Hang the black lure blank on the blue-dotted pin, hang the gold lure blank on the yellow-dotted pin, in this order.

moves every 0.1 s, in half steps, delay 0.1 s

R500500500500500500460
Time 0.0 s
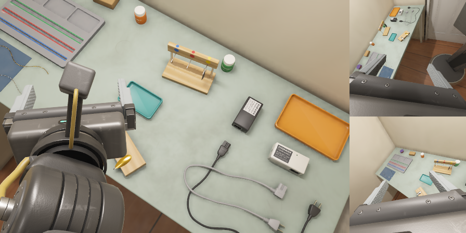C571 R466591292478558579598515516110e521554191 L355592280574567503468539414110e255568246

R503502506500502500460
R511506515500504502460
R525516535502508504460
R543528557501514506460
R559544572501518506460
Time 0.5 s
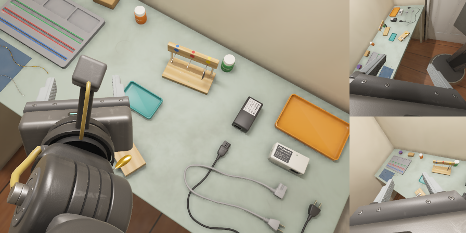C571 R469593296480557580598516513069e522555193 L355592280574567503468539414110e255568246

R568556579501522506461
R571566577502524504500
R573574572498524502500
R572582563496524500500
R573590556494524497500
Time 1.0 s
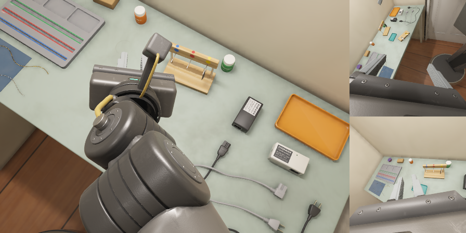C571 R485607314492557582598520496022e525566205 L355592280574567503468539414110e255568246

R570598547492524495500
R570602539491524493500
R567606529489524491500
R564608521489522489500
R561610514487520489500
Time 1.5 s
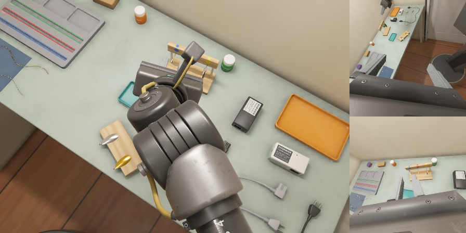C571 R501631324510563577596515476022e526577216 L355592280574567503468539414110e255568246

R560614508485520486500
R556610508485518486500
R549602509487516487500
R540582520491510491500
R529568531494506495500
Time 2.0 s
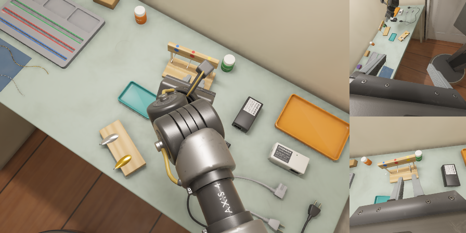C571 R514656327526569567592502462022e525591225 L355592280574567503468539414110e255568246

R523550534
R515536530
R510518519
R503508510
hold
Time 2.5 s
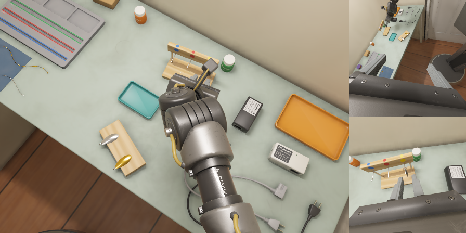C571 R518666334528570566592500460022e522602230 L355592280574567503468539414110e255568246

hold
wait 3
R503506506
R507514515
R510522523
R511526527
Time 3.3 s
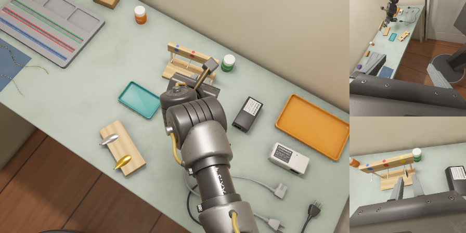C571 R519667335528570566592500461022e522604231 L355591280574567503468539414110e255568246

R509526527
R508520521
R505512513
R504504504
hold
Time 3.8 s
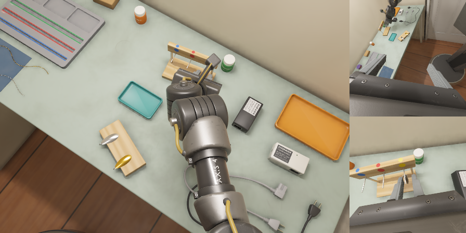C571 R521672341528570566592500460022e519609235 L355592280574567503468539414110e255568246

R500498498500500498478
hold
hold
hold
hold
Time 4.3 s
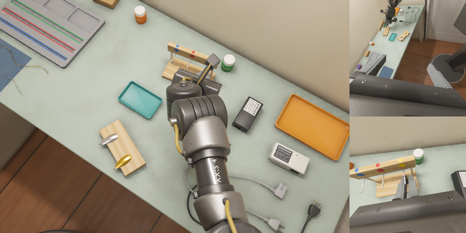C571 R521672341529569566592499461003e519610235 L355592280574567503468539414110e255568246

hold
hold
hold
R500498500
R500498498
R497496492
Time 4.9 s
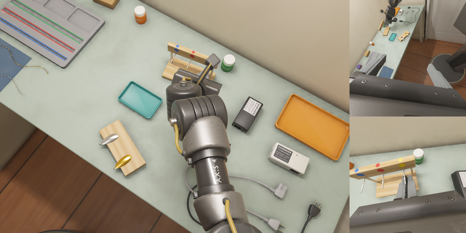C571 R521672341529569566592499461003e519610235 L355592280574567503468539414110e255568246

R493496485
R490496479
R488496475
R487496471
R480494474
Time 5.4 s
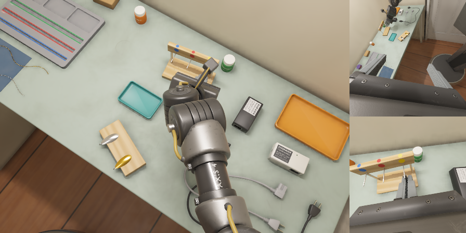C571 R520672338529569566592500460003e521607233 L355592280574567503468539414110e255568246

R469496489
R453498509500500502500
R439500524
R435500532
R433500531
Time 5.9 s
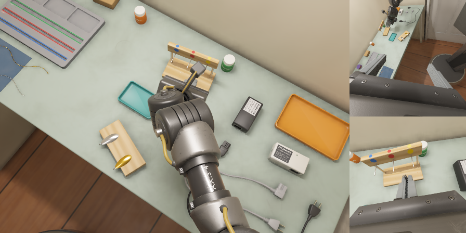C571 R511671336528570566592500460003e520608234 L355592280574567503468539414110e255568246

R437500532
R453500527
R474502521
R491500513
R495500506
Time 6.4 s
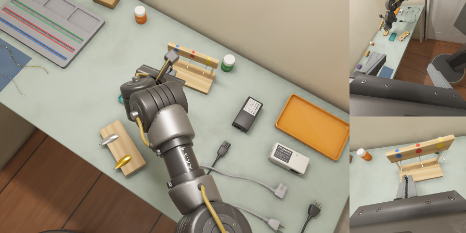C571 R499671343528570566592500460003e513617242 L355592280574567503468539414110e255568246

hold
hold
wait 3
R502500502
R504502504
R505502509
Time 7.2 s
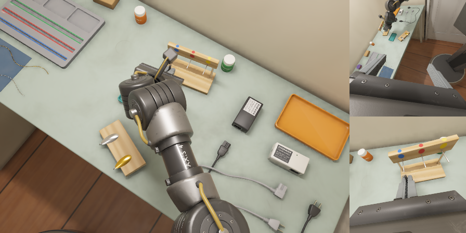C571 R498671343528570566592500460003e513617243 L355592280574567503468539414110e255568246

R505502511
R505500513
R505502513
R505502515
R506502517
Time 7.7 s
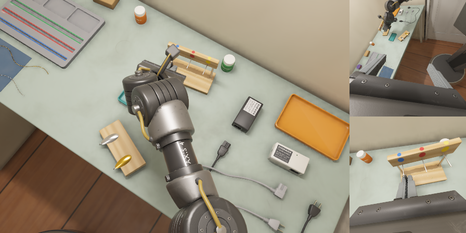C571 R500672346528570566592500460003e512618244 L355592280574567503468539414110e255568246

R506500517
R505500513
hold
R500500502
R500500500
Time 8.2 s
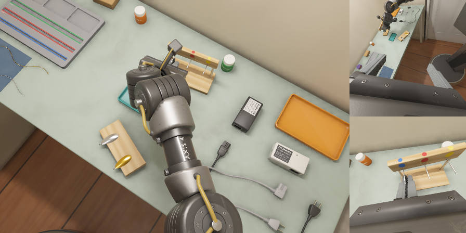C571 R501672349528570566592500460003e511619246 L355592280574567503468539414110e255568246

hold
hold
R500500500500500500518
hold
hold
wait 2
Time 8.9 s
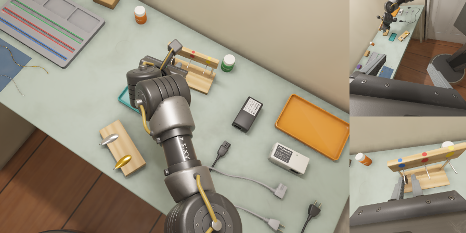C571 R501672349528570566592500460021e511619246 L355592280574567503468539414110e255568246

hold
hold
hold
R497492492
R492482481
R485464464
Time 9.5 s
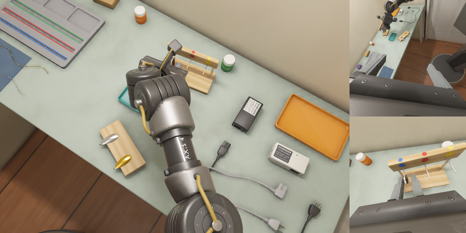C571 R500672349528570566592500460021e511619246 L355592280574567503468539414110e255568246

R479454450498502502507
R469458433491506507500
R462472422483512512500
R462490420476516518500e492480523
R463502426474518520500e493460529
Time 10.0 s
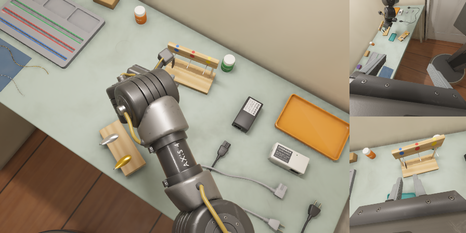C571 R494663334527575560590502456028e514614244 L355591280574567503468539414110e255568246

R467510430474518520500e497436528
R470512435474518518500e502422524
R472510435474518518500e502422518
R467512428474518520500e499430514
R464512422472520521500e499438510
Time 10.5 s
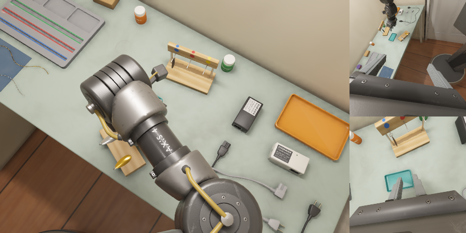C571 R486665319522589541582505443028e513600249 L355592280574567503468539414110e255568246

R462512418470520523500e499448508
R462512418468520523500e498460504 Le500504500
R460512418470520523500e500474500 Le502504500
R458510419470520521500e502482498
R458512421472520521500e503484494
